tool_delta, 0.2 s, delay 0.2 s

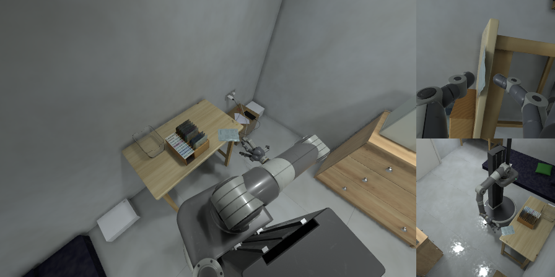R 260 931 623, -58 6 81, 11 99 1, 31, tips 0 -31 175, 30 121 160, 0 23 178, -30 121 160. Base. Head -28 55. Camera 932, 0 82 57, 100 0 0

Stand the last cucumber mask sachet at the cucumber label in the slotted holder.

R496499540502505508499t500501500i500501499m500499500r500501499 B500500500 E500500
